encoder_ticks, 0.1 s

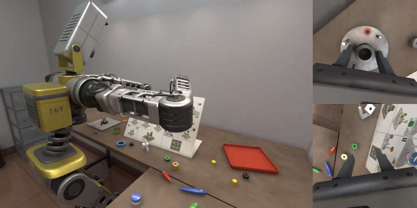R joints 115 91 -107 123 -76 98 -91, 298 -357 147, -10 14 -98, 83 56 0, 54. L joints 88 -1 -112 34 -71 67 -10, 620 39 31, 13 -11 -99, -67 -74 0, 58. Torso joints 361. Base. Camera -273 -723 453, 75 60 -28, 63 -78 1
3360,3083,829,3442,1184,3158,1014,54,3052,2040,776,2435,1240,2808,1939,58,361,0,0,2048

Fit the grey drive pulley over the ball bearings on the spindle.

3360,3083,829,3442,1184,3158,1014,54,3052,2039,776,2435,1240,2808,1938,18,361,0,0,2048
